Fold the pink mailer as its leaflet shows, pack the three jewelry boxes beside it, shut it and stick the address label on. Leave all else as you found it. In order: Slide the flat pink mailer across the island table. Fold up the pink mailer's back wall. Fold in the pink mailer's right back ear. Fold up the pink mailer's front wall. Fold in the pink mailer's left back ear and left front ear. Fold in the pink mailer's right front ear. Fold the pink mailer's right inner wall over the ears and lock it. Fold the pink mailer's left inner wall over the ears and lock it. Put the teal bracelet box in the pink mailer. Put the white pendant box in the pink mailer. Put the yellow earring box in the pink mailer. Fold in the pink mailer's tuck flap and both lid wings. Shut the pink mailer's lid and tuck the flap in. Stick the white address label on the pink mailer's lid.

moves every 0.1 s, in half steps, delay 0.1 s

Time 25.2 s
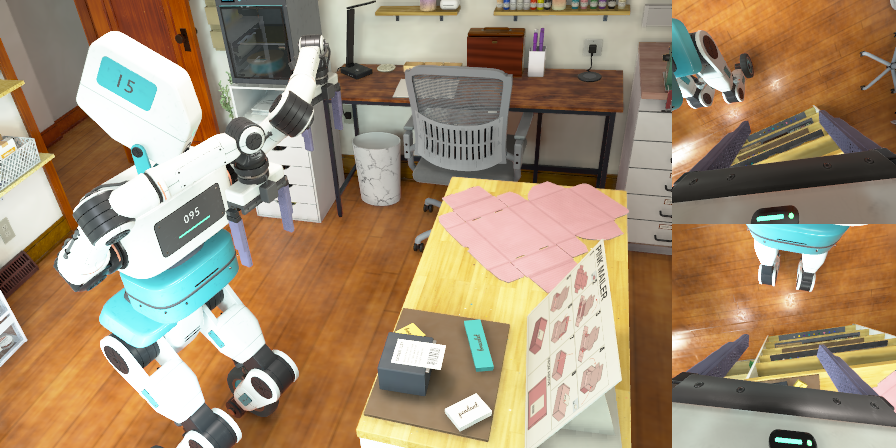C535 R439705527500600500559500580128e378650486 L468711657500600500559500580128e456655584

hold
R500496500 L500496500
R500482500e500482500 L500482500e500482500
R500466500e500464500 L500466500e500464500
R500454500e500456500 L500454500e500456500
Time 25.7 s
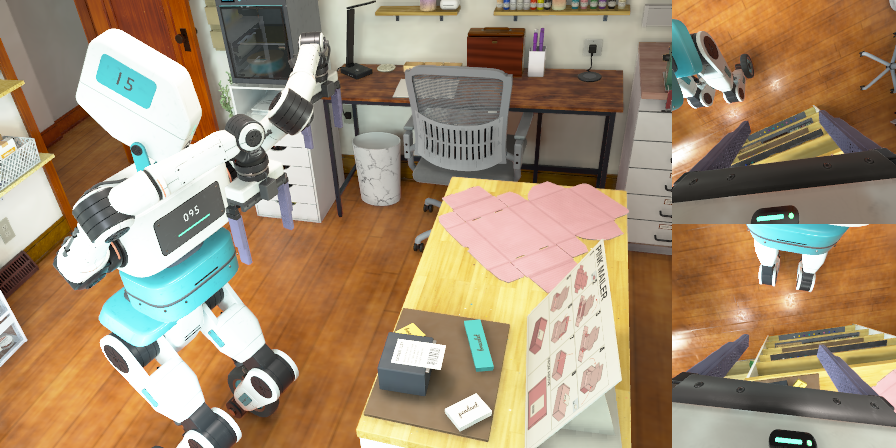C535 R439702527500600500559500580128e378649486 L468708657500600500559500580128e456653584

R500448500e499456502 L500448500e499456502
R500450500e499456502 L500450500e499456502
R500456500e500458500 L500456500e499456502
R500460500e500458500 L500460500e500458500
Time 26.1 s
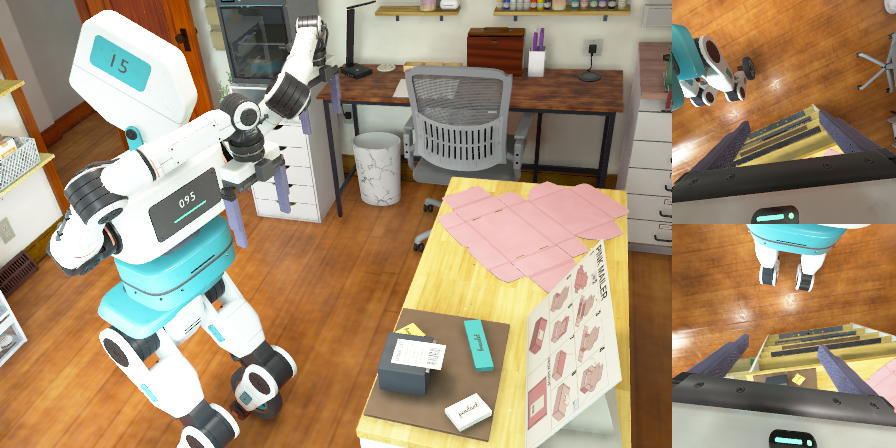C535 R439691527500600500559500580128e378639486 L468697657500600500559500580128e456644584

R500462500e500458500 L500462500e500460500
R500462500e500460500 L500462500e500460500
R500468500e502462496 L500470500e503462499
R500484500e500474496 L500484500e504474497
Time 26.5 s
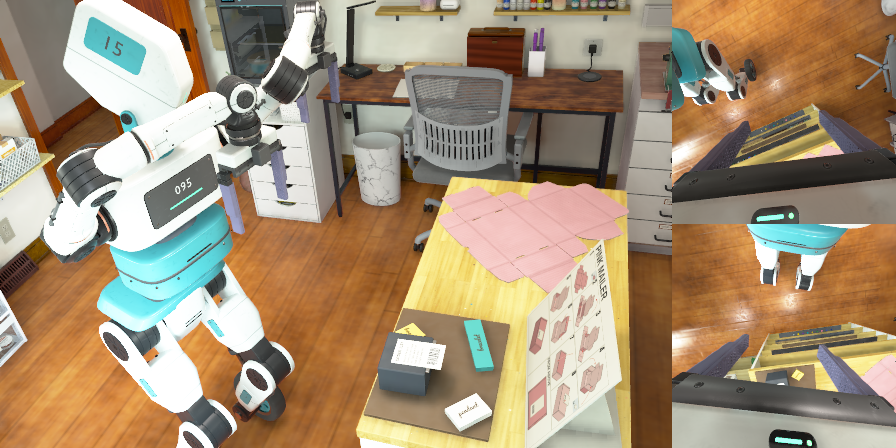C535 R439683527500600500559500580128e378630486 L468688657500600500559500580128e455634584

hold
R500500500 L500500500
hold
hold
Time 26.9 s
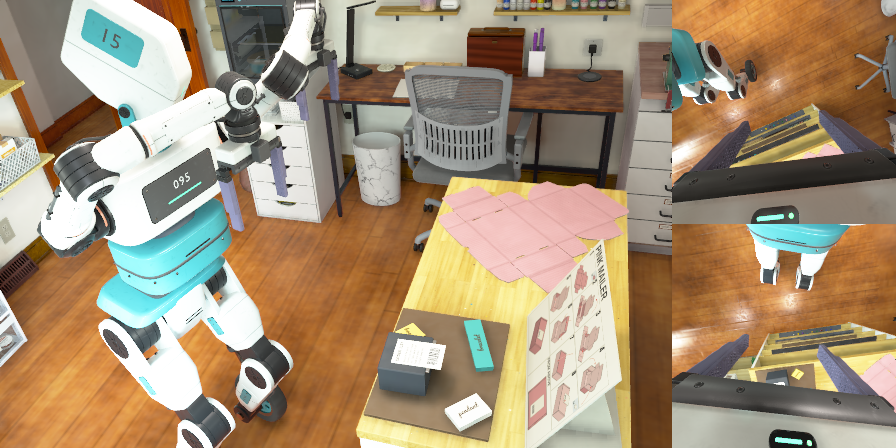C535 R439682527500600500559500580128e378627486 L468687657500600500559500580128e456631584

R498504486500526496460 L505456509522492504460
R497510470501552489460 L509412518546486506460
R496510461502562487460 L508394511556484509460
R497510463502562487500e459486485 L505394504556482509500e494548451
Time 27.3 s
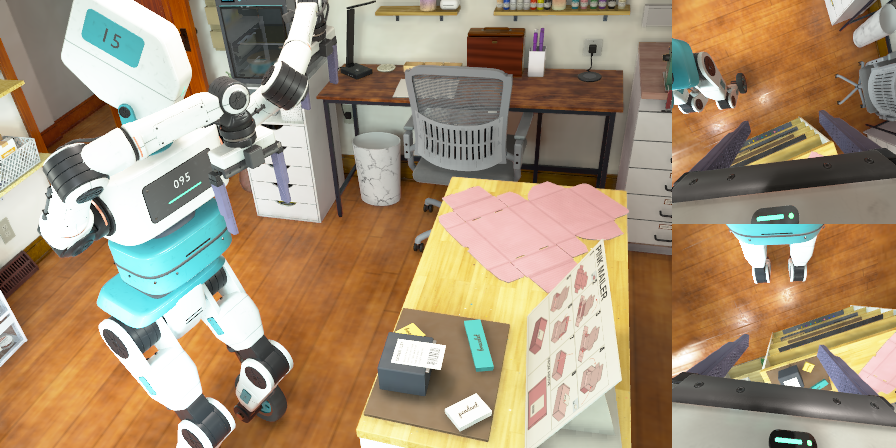C535 R439683523505600500578496563128e374626483 L469675659496598522554484582118e455635578

R498510466501562489500e460482492 L504396500556482509460e495550455
R497510465501562489460 L500396491556482509460e500552462
R496512463503562488460 L492398479555480510460e503550470
R497512463506562487460 L486400473554476512460e508552477
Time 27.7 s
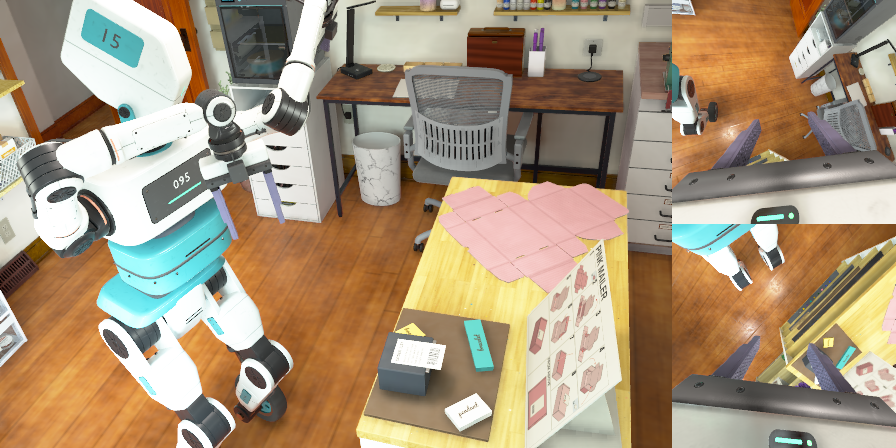C535 R438685515513599496597488521088e365622481 L469652658485580558545453576088e455646569

R497510463507562486460 L479402470553474514460e513550486
R497510463508560484460 L473404467551472513460e516544494
R497510465509560485460 L468408465549470514460e520542500
R497510465509560485460 L463410461546466515500e526536510
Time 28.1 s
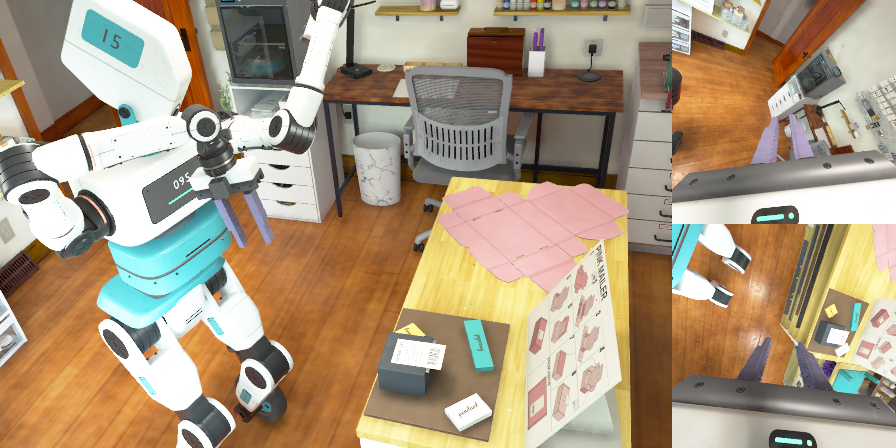C535 R438688507522597494594477474040e356621478 L464631651465549579537429560010e457657565

R497510465511560485470 L460416454544464514500e530530516
R497510465513560486500e469504485 L458422449541460513500e530528521
R497510465514560484500e471512477 L454426443538458513500
R497512463517560484500e472518471 L454428438536456513500
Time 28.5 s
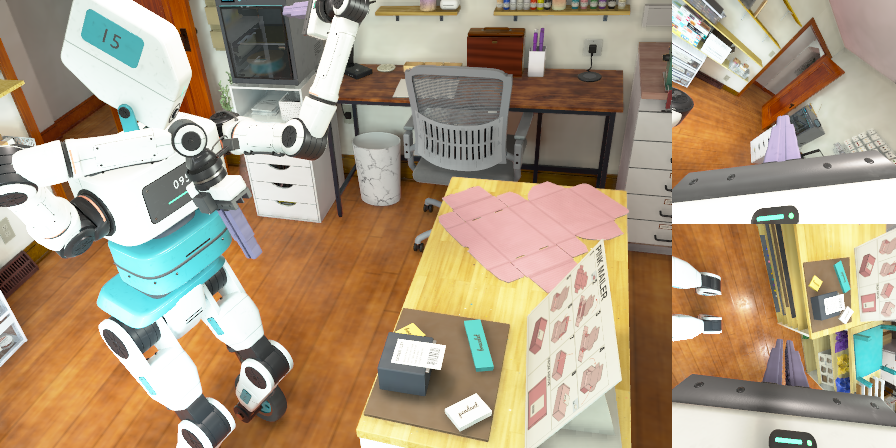C535 R437690500530595491569472433006e349620477 L455612640439519577530416545000e463664568

R497512463517558482500e471520473 L457436431532454511500
R497512465517558482500e473520474 L459446423530450507500
R497510465519558483500e474520475 L459452419528448507500
R497510465519558483500e475524473 L461456415527448504500
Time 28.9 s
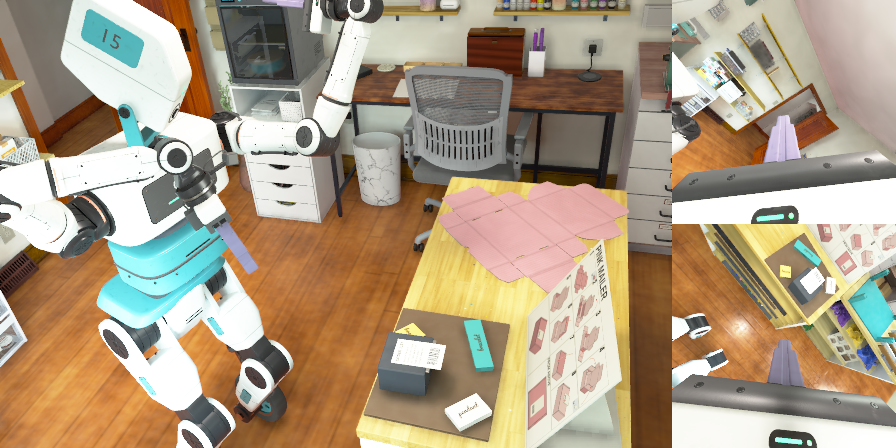C535 R436693492538592489530476407000e342624471 L446599624415498552522408533000e469667575

R497510465522556482500e473528472 L466468409524444500500
R497510463525556481500e469528477 L473482403521442497500
R497512463525556481500e471532473 L479490399519440492500
R497512465525554481500e472530476 L483498399519440487500
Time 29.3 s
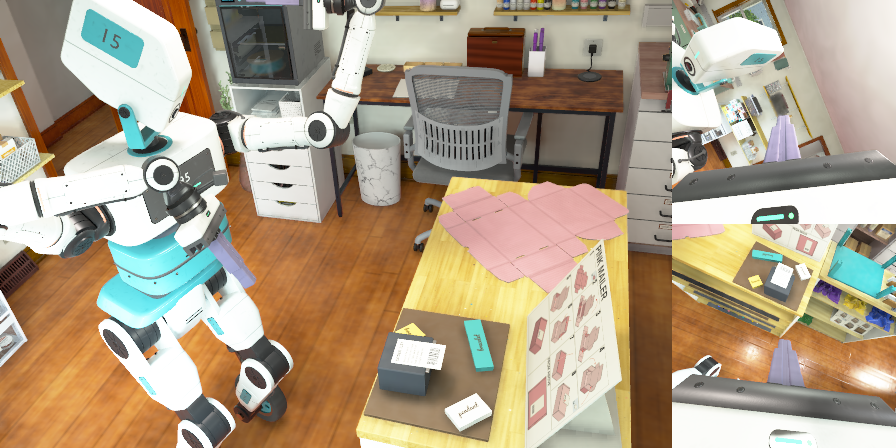C535 R436695484546588487486492401000e336630465 L439593604401493512510403522000e475667584

R497510465525554479500e471524482 L490508400518440484500e523486559
R496510467525552481500e476530480 L499522400518440480500e527490579
R499506479514532489500e489524486 L510536405518442475500e525488592
L516546410520446472500e518484593
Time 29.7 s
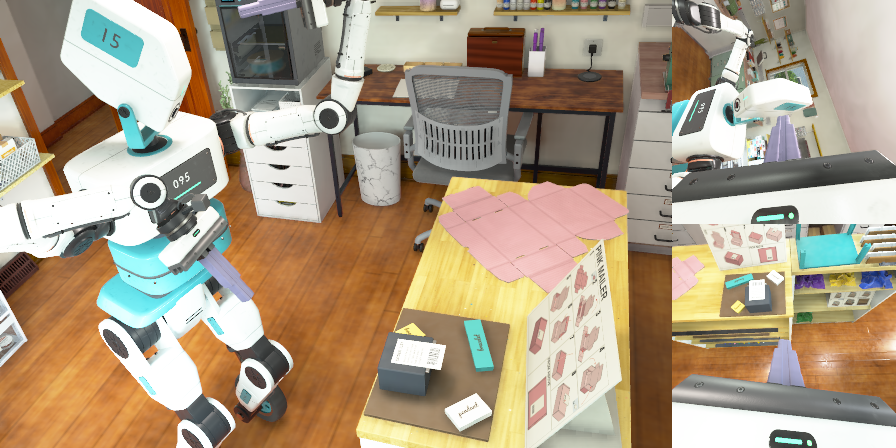C535 R435697477552584484450514414000e330636460 L438596581406508468489401508000e480664598

R500500500500502500500 L522554415521448470500e509480579
L524560421522452468500e502478570
R500500500 L528568427522456468500e500478562
L535572435522458468500e497480554
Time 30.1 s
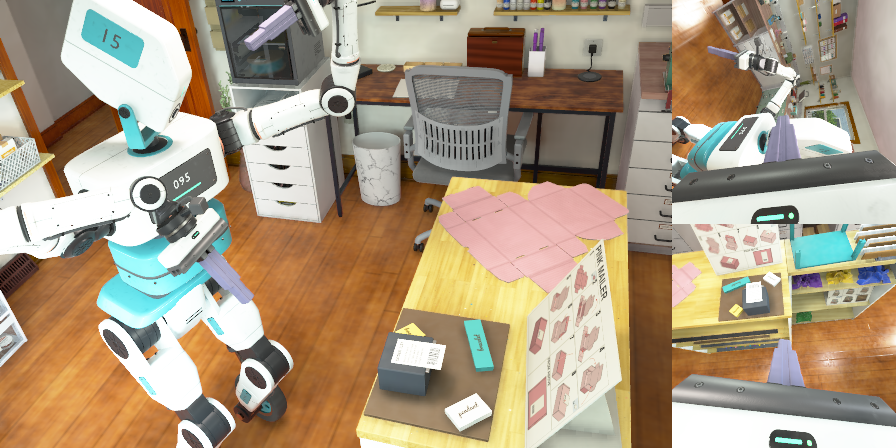C535 R435698476552584483449515416000e330638459 L443609563428535440469406484000e483660615

L540578444522462468500e495482548
L542580449520466467500e495486535
L544582454520468467500e497492521
L546582458521470470500e496492522
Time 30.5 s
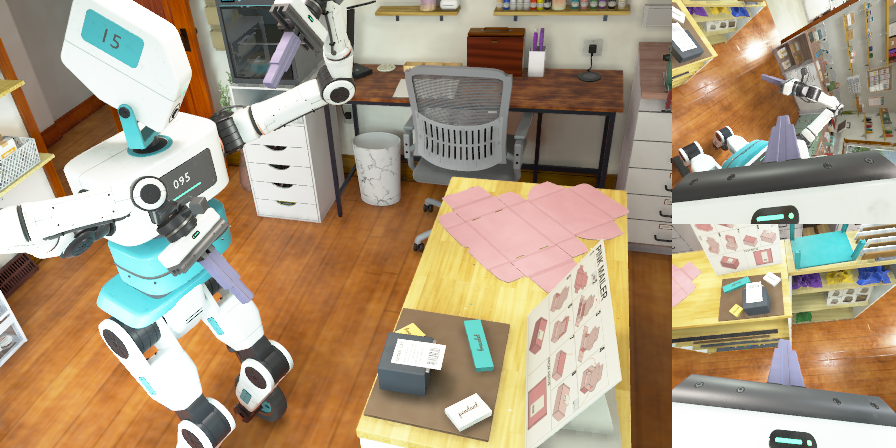C535 R435698476552584483449515415000e330637459 L452626551458559431455420459000e482656624

L549584466518474471500e497496525
L550586473518478471500
L551588476517480473500
L550590477515482472500
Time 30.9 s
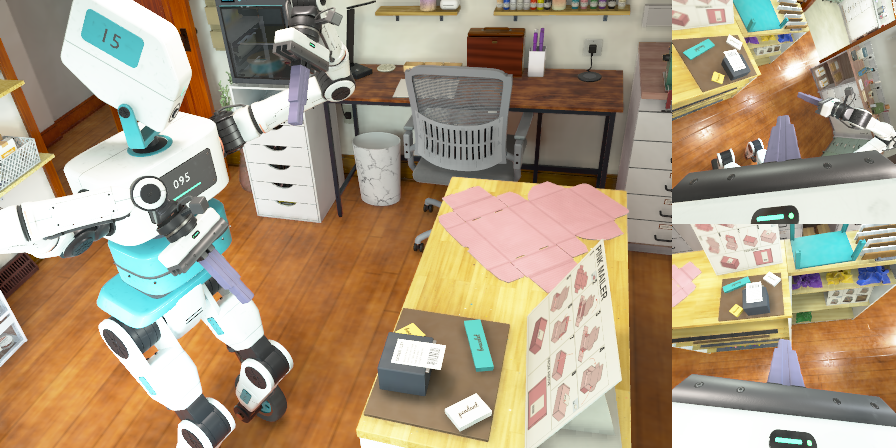C535 R435697476552584483449515415000e330637459 L463645544485575436449439440000e482656628

L548590483514486471500
L545592490514488471500
L544594492515492474500
L543594494515494474500
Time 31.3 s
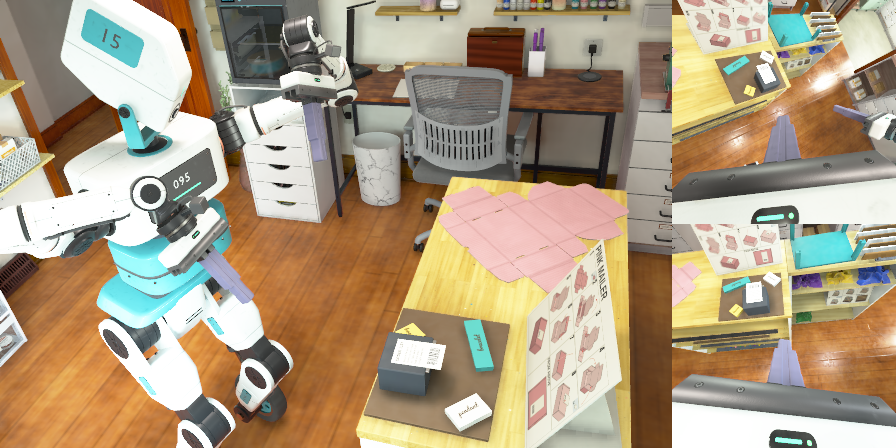C535 R435697476552584483449515415000e330637459 L474665540509582444445457428000e483661630

L534598498513498473500
L525600503513504473500
L519602507512506475500
L517594506511508476500
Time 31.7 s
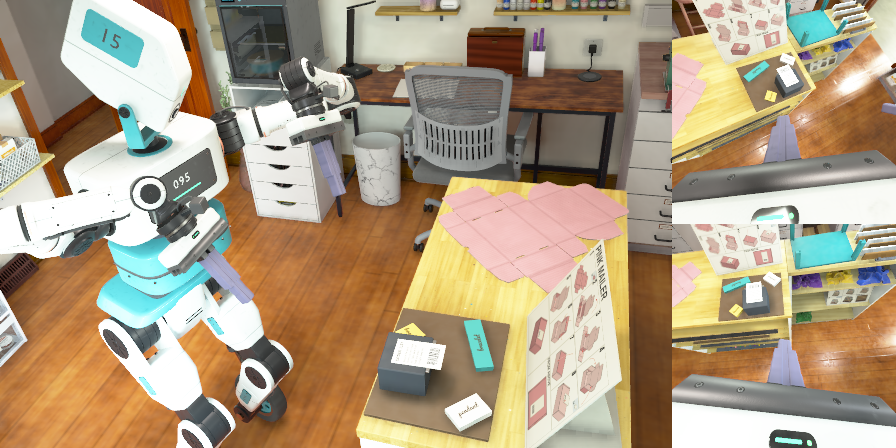C535 R435697476552584483449515415000e330637459 L481687540526584452438477425000e484668633

L509558504507506486500
hold
L500500500
hold
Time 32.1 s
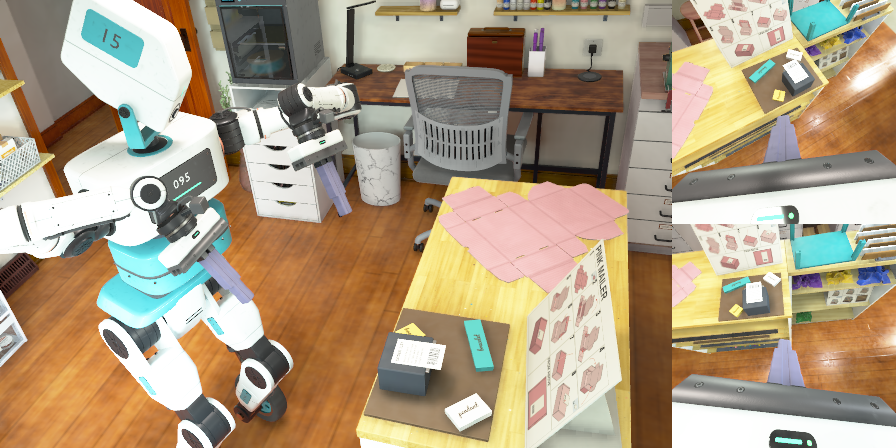C535 R435697476552584483449515415000e330637459 L482697541532583455434485427000e484673635

hold
hold
B500500502
B500500507
B500500515
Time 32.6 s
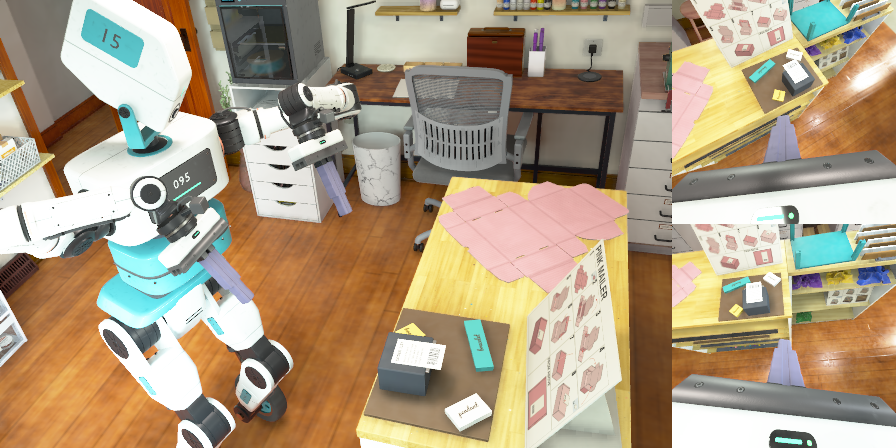C535 R435697477552584483449515415000e331637459 L482697541532583455434485426000e484673635

B500500523
L501500503 B500500531
R502500501 B500500539
B500500546
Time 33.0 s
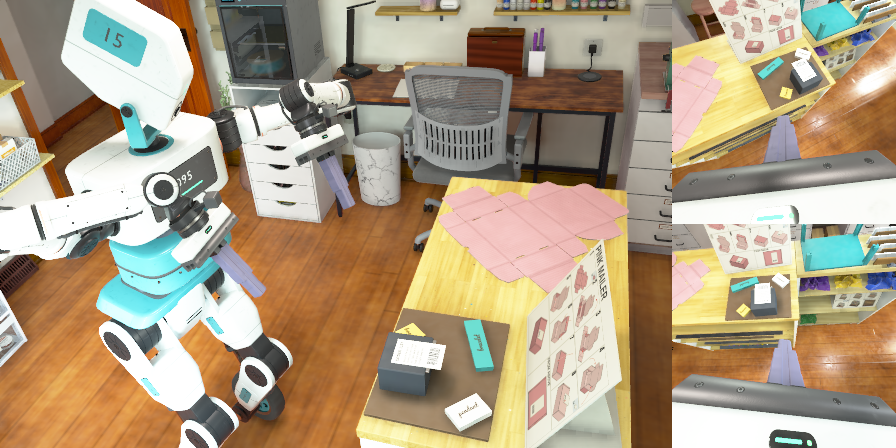C535 R442698481553584486455515412000e339637457 L485697549535583457439485422000e480673643

B500500552
B500500558
R500500500500498500500 L499500502500498500500 B500500563
B500500568
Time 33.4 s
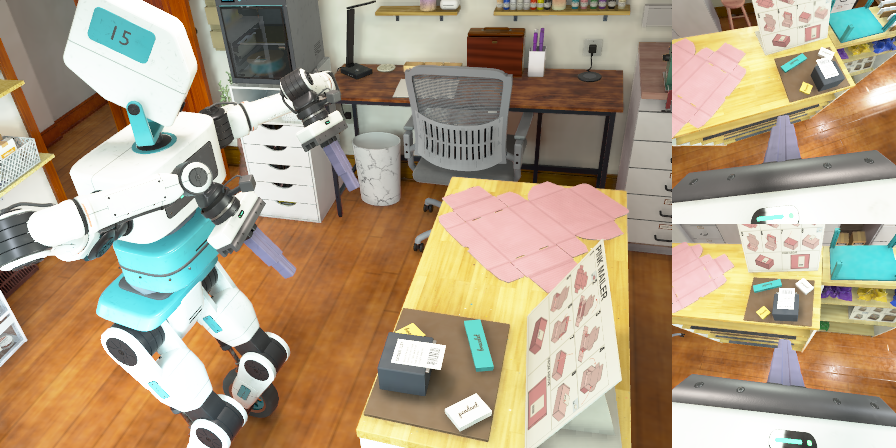C535 R456698495555584495469515406000e358637455 L488697569541583463452485414000e469673661

R501500503 B500500573
B500500576
B500500579
B500500581
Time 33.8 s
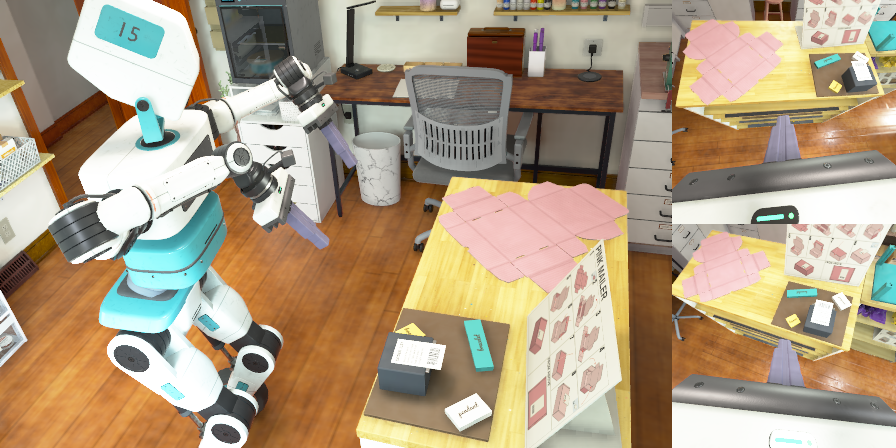C535 R473698518554584507491515401000e386637457 L487697597548583473473485405000e448673682

B500500582
B500500582
B500500581
B500500580
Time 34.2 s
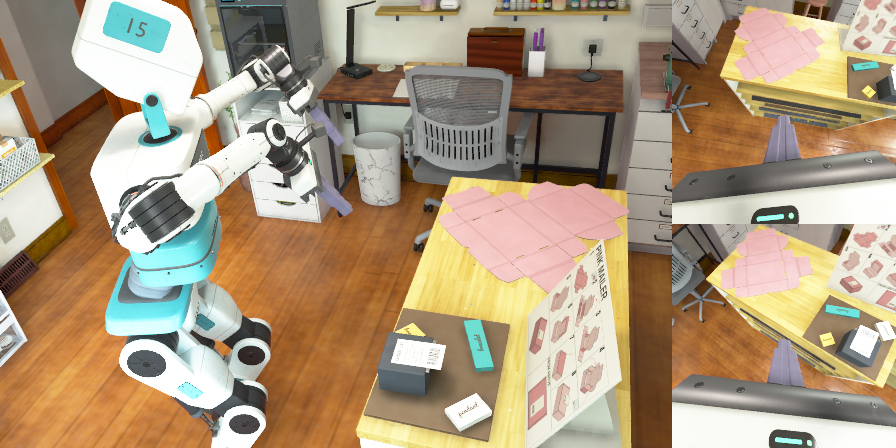C535 R484698548551584521516515402000e415637467 L479697627553583486497485401000e420673701

B500500578
B500500576
B500500572
B500500568
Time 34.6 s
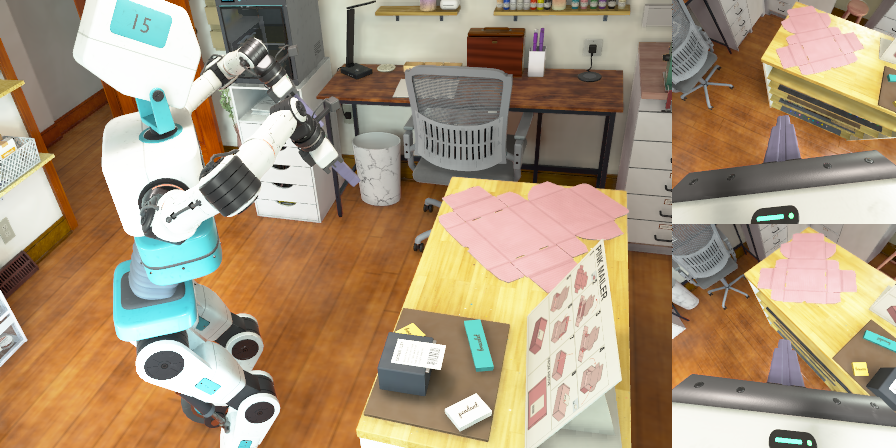C535 R489698578544584532538515409000e441637483 L465697654555583499521485403000e390673711

B500500563
B500500557
R501500498 B500500551
B500500544
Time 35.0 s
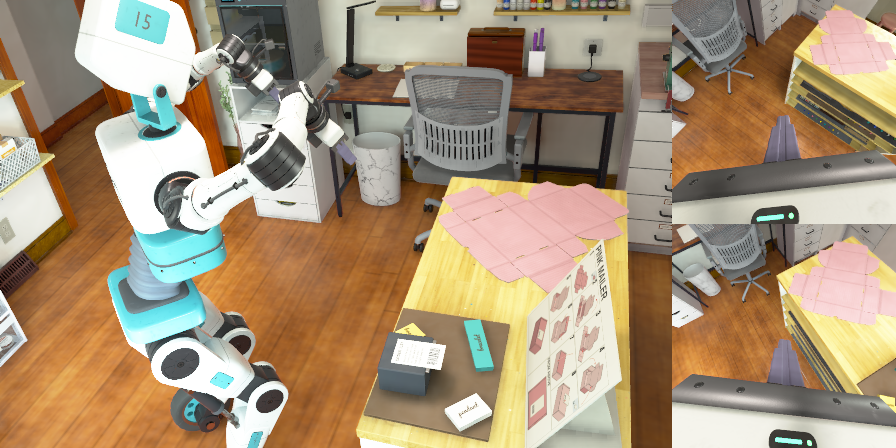C535 R487698602537584540555515418000e458637500 L448697672554583510539485409000e364673714

B500500537
B500500530
R501498498 L503500499 B500500523
B500500515
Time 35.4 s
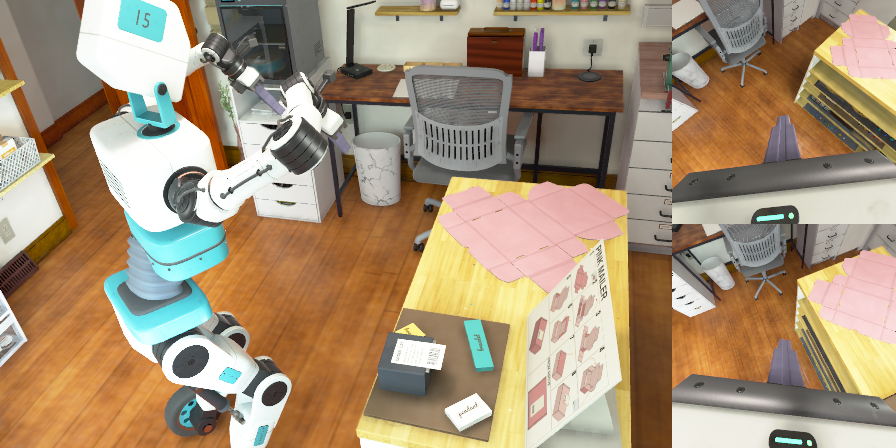C535 R483698617532584544565515425000e467637512 L437697682553583516550485414000e348673713

R501500498
B505500501
L500500500500502500500 B516500500
R502502501500502500500 B529500500
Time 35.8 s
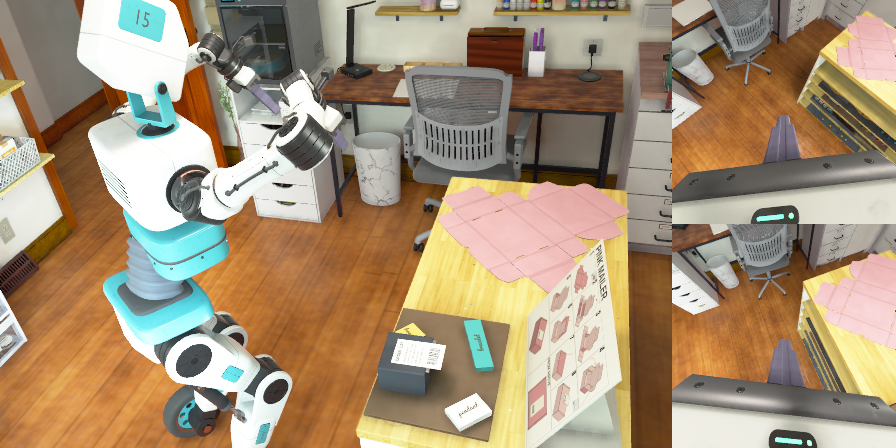C535 R483697620531584545567515427000e469638515 L435697684552583518552485416000e345673713

B540500500
B550500500
B557500500
B561500500
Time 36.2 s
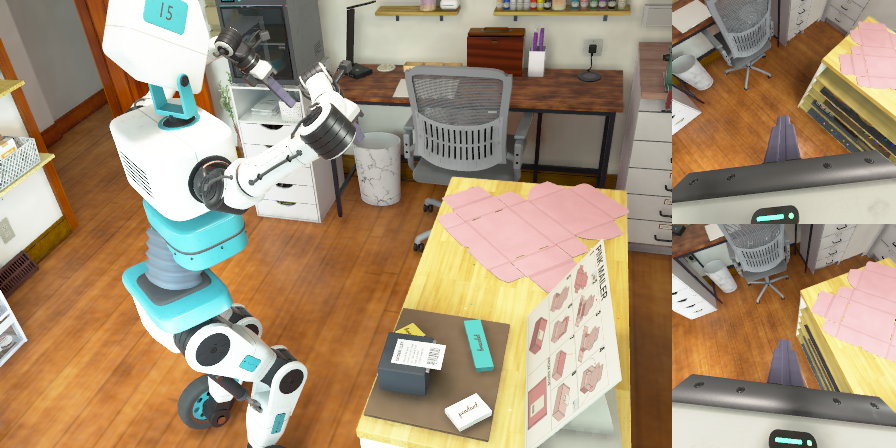C535 R493697628532583545566515426000e482637524 L445697692553583517551485415000e358673723

B563500501
B561500501
B556500500
B549500500
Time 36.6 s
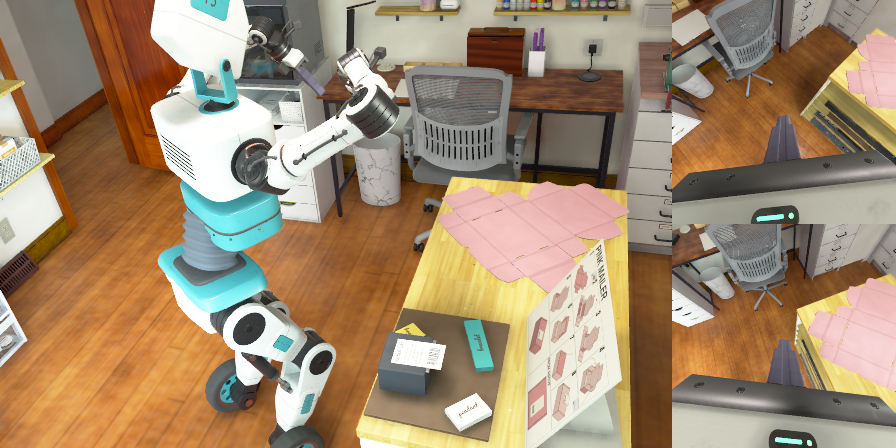C535 R518698646532584545566515427000e504637541 L470697710552583517551485415000e380673739

L499498497 B541500500
B529500500
B516500500
B506500499
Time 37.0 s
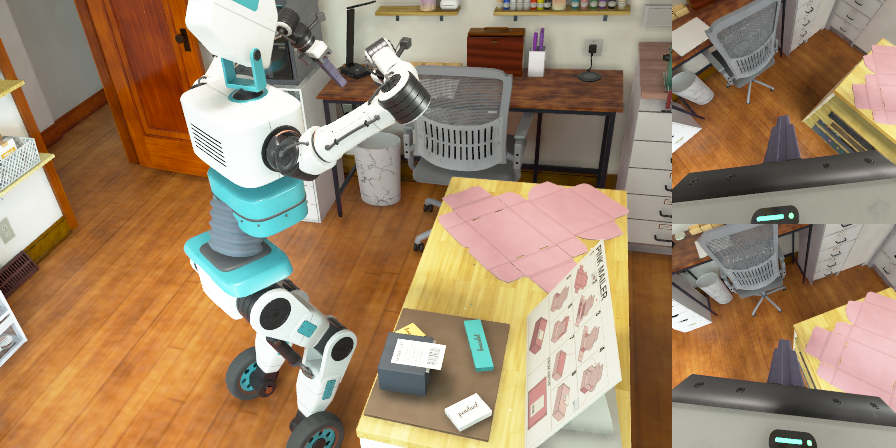C535 R532698657531584545566515427000e519637552 L484698721552584517551485415000e395673750

B502500493
B504500483
B509500473
R503500499 B514500464
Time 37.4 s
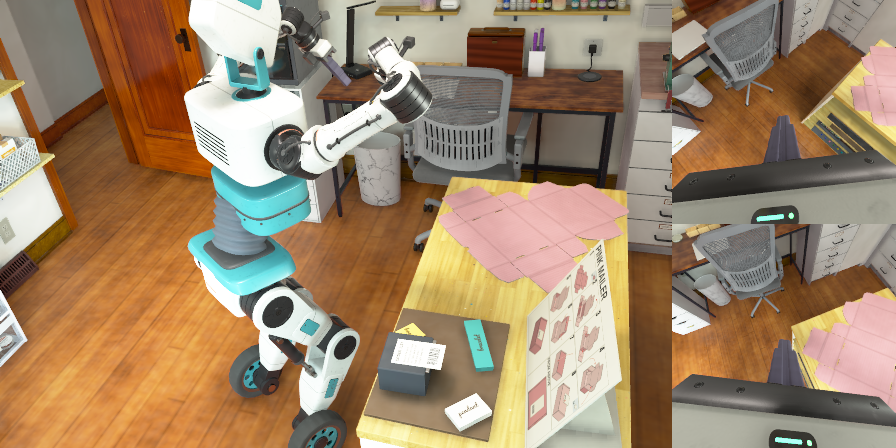C535 R535697656533583544565514425000e519637551 L488697721553583516549485414000e399673752

L503502499 B517499456
B519499448
R501502498 B521499440
B523499434
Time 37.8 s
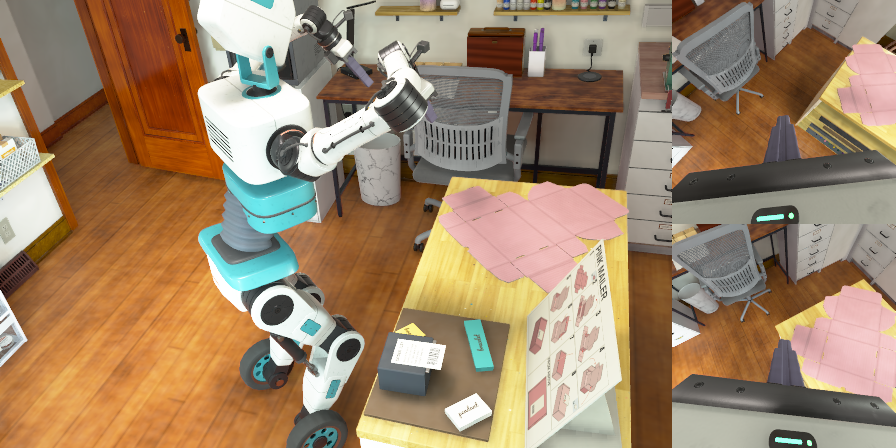C535 R545697643538583540554515417000e515638541 L507697714554583509538485409000e423673756

R501500498 L502500501 B525498429
R501500498 B526498426
B527498423
B528498421
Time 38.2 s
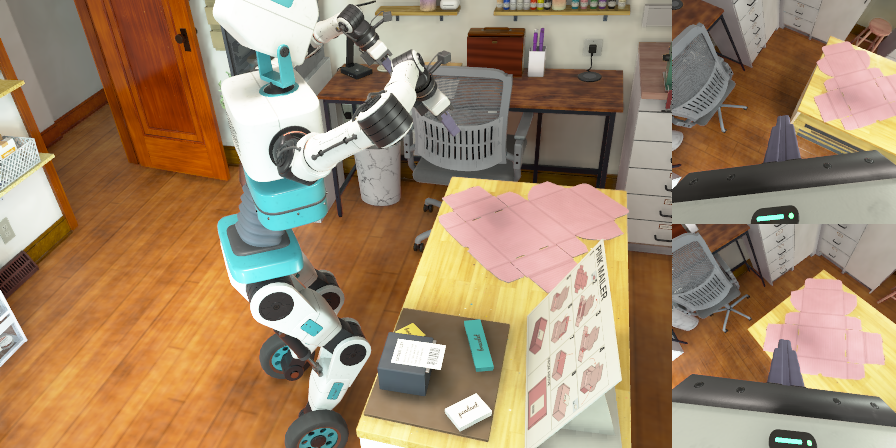C535 R556697620546583531535515408000e505638527 L535697697555583497517485403000e461673756

B528498420
L501500498 B527498421
B527498423
L498498499 B526498426
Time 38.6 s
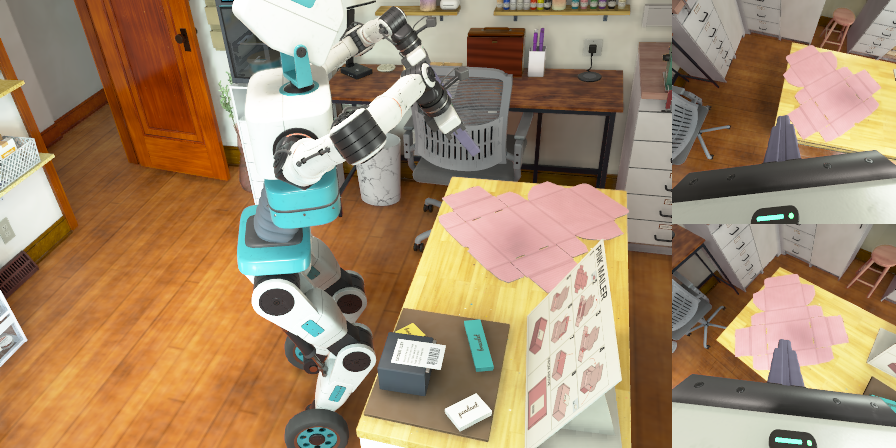C535 R563698591552583519512515402000e491638513 L561698671553584484493485401000e504673747

B524498431
B522499436
B520499443
B517499450
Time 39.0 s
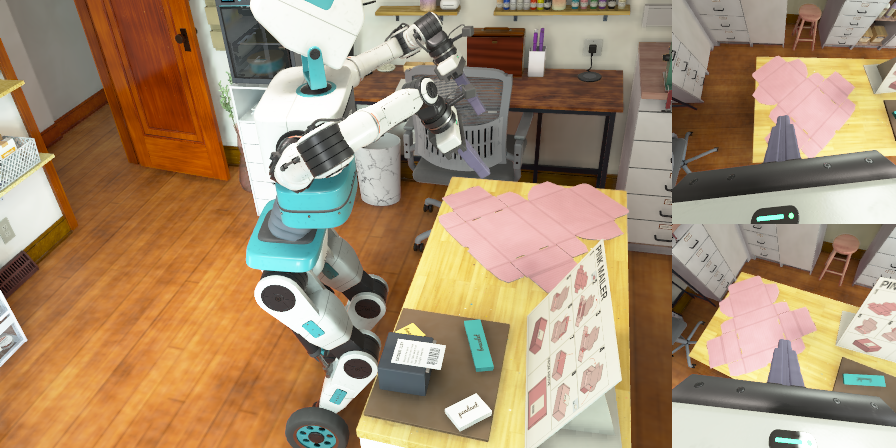C535 R563698565555583508491515402000e476638504 L578697644548584473472485405000e539673730

L499500502 B514499459
B512500467
R501500503 B509500477
L501500503 B505500486
